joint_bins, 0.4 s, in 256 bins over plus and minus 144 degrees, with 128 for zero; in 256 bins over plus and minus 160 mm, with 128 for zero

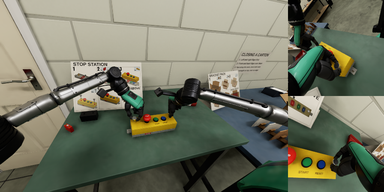R joints 67 83 -55 133 54 -86 75, 451 -315 958, 0 0 -100, 90 -44 0, 7, tips 16 31 124, 15 63 126, 6 43 72, -10 41 64, -21 39 59. L joints 95 2 -82 59 118 -83 -71, 477 -128 957, 0 1 -100, 60 80 1, 6, tips 14 -32 124, 15 -62 125, 6 -43 71, -10 -40 63, -21 -39 57. Torso joints 225. Base. Camera 153 -34 1296, 78 -33 -53, -36 -93 5

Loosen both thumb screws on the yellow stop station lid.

126 136 128 121 153 152 78 0 129 134 126 129 123 126 128 128 126 128 128 126 128 128 126 133 140 120 151 111 151 178 0 128 128 128 128 129 128 128 128 126 128 128 126 128 128 126 129 128 128 128
